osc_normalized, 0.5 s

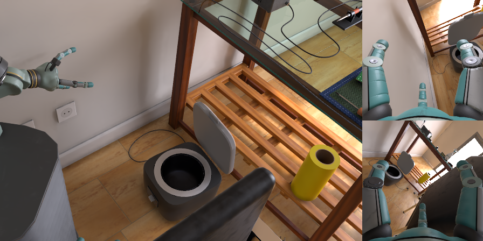R 399 -86 708, 41 91 -8, 89 -39 23, 142, tips 0 -82 147, 71 41 147, -71 41 147. L 140 561 639, 64 68 -36, 75 -64 13, 142, tips 0 82 147, 71 -41 147, -71 -41 147. Camera 517 -443 1629, 1 66 -75, 99 11 10

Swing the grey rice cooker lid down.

[-0.002, -0.003, -0.002, 0.000, 0.000, 0.000, -1.00, 0.000, 0.000, 0.000, 0.000, 0.000, 0.000, 0.000, 0.000, 0.000, 0.264, 0.067, -0.050, -0.011, 0.045, -0.028, -0.65, 0.000, -0.103, 0.027, -0.128, 0.073, 0.034, 0.128, 0.073, 0.034]
